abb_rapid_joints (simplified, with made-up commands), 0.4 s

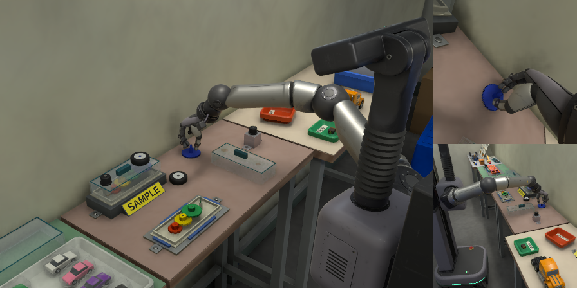R joints 116 21 53 63 -71 -45 26, 672 -75 30, 0 0 -100, 98 22 0, 23, tips 12 22 104, 20 57 106, 5 57 105, -8 34 55. Torso joints 548. Base. Camera -283 669 712, 65 -58 -49, -66 -75 1
MoveAbsJ [116.2,20.8,53.1,63.3,-71.3,-45.2,26.1], v10, fine, tool0;
g_MoveTo 22.7;
Set_thumb [12.1,21.6,104.3];
Set_index [20.0,56.6,105.6];
Set_middle [5.1,57.3,105.3];
Set_ring [-8.2,33.8,55.3];
Set_torso [547.8];
Set_base [0.0,0.0,0.0];

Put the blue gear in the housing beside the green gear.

MoveAbsJ [115.0,21.4,53.9,63.7,-72.7,-44.6,26.3], v30, fine, tool0;
Set_thumb [12.1,21.7,104.3];
Set_index [20.0,57.1,105.5];
Set_middle [5.0,56.8,105.3];
Set_ring [-8.2,33.9,55.3];
Set_torso [546.2];
